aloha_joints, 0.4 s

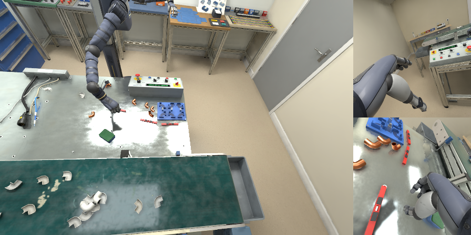R joints -48 40 74 56 88 -61 -60, 40 -791 84, 0 0 -100, 88 -48 0, 20, tips 15 22 124, 15 71 125, 6 43 74, -10 40 66, -21 39 59. L joints 41 57 -31 92 127 -71 -48, 501 220 328, -11 -57 -82, -37 78 -50, 96, tips 15 12 123, 21 -106 124, 4 -106 125, -13 -107 122, -28 -104 102. Torso joints 760. Base. Camera 310 -1467 1011, 16 54 -83, 99 -10 13
[0.708, 0.996, -0.542, 1.607, 2.224, -1.237, -0.838, 1.00, 0.015, 0.012, 0.123, 0.021, -0.106, 0.124, 0.004, -0.106, 0.125, -0.013, -0.107, 0.122, -0.028, -0.104, 0.102, -0.833, 0.690, 1.294, 0.970, 1.540, -1.066, -1.045, 0.20, 0.015, 0.022, 0.124, 0.015, 0.071, 0.125, 0.006, 0.043, 0.074, -0.010, 0.040, 0.066, -0.021, 0.039, 0.059, 0.760, 0.000, 0.000, 0.000]

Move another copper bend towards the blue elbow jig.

[0.712, 0.992, -0.544, 1.600, 2.222, -1.240, -0.839, 1.00, 0.015, 0.012, 0.123, 0.021, -0.106, 0.124, 0.004, -0.106, 0.125, -0.013, -0.107, 0.122, -0.028, -0.104, 0.102, -0.832, 0.694, 1.292, 0.967, 1.541, -1.070, -1.052, 0.20, 0.015, 0.022, 0.124, 0.015, 0.071, 0.125, 0.006, 0.043, 0.074, -0.010, 0.040, 0.066, -0.021, 0.039, 0.059, 0.760, -0.113, -0.001, 0.017]
